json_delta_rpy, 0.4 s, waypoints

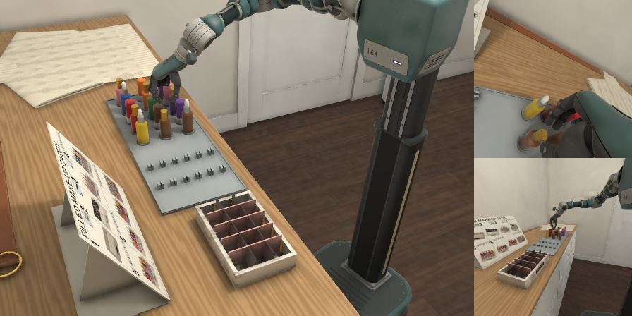R 457 -477 155, 0 1 -100, 78 -63 -1, 24, tips 15 28 125, 24 66 126, 6 67 125, -10 41 66, -21 40 59. Base. Camera 1141 661 913, -52 -61 -60, -77 64 2

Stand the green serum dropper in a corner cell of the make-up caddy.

{"arm": {"position": {"x": -32.1, "y": -139.7, "z": -8.9}, "rotation": {"roll": -0.7, "pitch": 0.8, "yaw": -21.4}, "grip": 0.26, "thumb": {"thumb_x": 0.0, "thumb_y": -0.9, "thumb_z": 0.0}, "index": {"index_x": 0.0, "index_y": 0.5, "index_z": 0.0}, "middle": {"middle_x": 0.0, "middle_y": 0.2, "middle_z": 0.0}, "little": {"little_x": 0.2, "little_y": 0.0, "little_z": 0.1}}, "base": {"forward": -0.1, "left": -0.1, "turn_left": 0.0}}
